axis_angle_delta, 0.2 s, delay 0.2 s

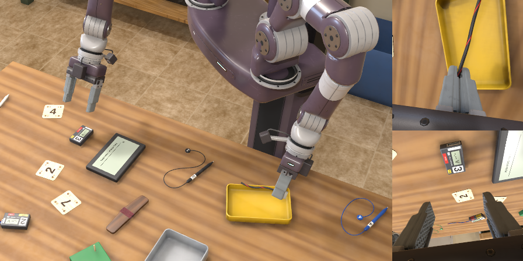R 508 -92 129, 43 28 -86, -56 83 -1, 70. L 148 394 81, 38 15 -91, -72 -58 -39, 5. Base. Camera 767 1068 1190, -34 -62 -71, -89 46 3

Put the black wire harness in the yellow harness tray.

right position: 0.0 0.0 0.0
left position: -0.2 0.2 -0.1; rotation: -0.10 0.43 0.90 0.8; gripper: 0.0
base: 0.0 0.0 0.0
